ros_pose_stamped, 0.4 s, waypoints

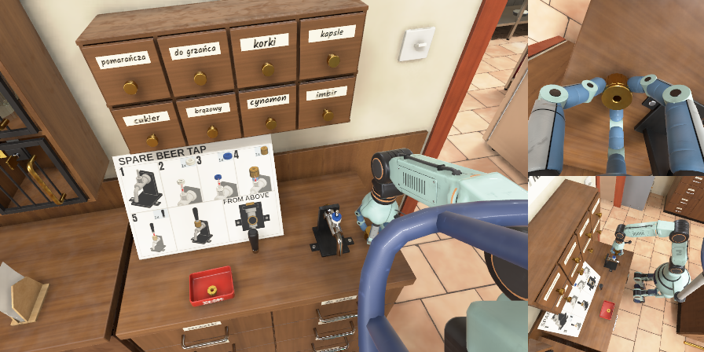R 447 -64 27, 0 1 -100, 18 98 1, 29, tips 0 -22 146, 21 12 146, -19 11 146. Base. Camera 66 345 746, 69 -20 -69, -33 -94 -6
pose: {position: {x: 0.4472, y: -0.0637, z: 0.0272}, orientation: {x: 0.092, y: 0.996, z: 0.003, w: 0.000}}
gripper: {position: 0.0293}
thumb: {thumb_x: 0.0000, thumb_y: -0.0222, thumb_z: 0.1461}
index: {index_x: 0.0207, index_y: 0.0117, index_z: 0.1462}
middle: {middle_x: -0.0188, middle_y: 0.0114, middle_z: 0.1461}
base: {forward: 0.0000, left: 0.0000, turn_left: 0.000}

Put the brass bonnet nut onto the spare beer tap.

pose: {position: {x: 0.4463, y: -0.0637, z: 0.1005}, orientation: {x: -0.002, y: 1.000, z: 0.003, w: 0.000}}
gripper: {position: 0.0142}
thumb: {thumb_x: 0.0000, thumb_y: -0.0112, thumb_z: 0.1417}
index: {index_x: 0.0077, index_y: 0.0041, index_z: 0.1397}
middle: {middle_x: -0.0073, middle_y: 0.0028, middle_z: 0.1396}
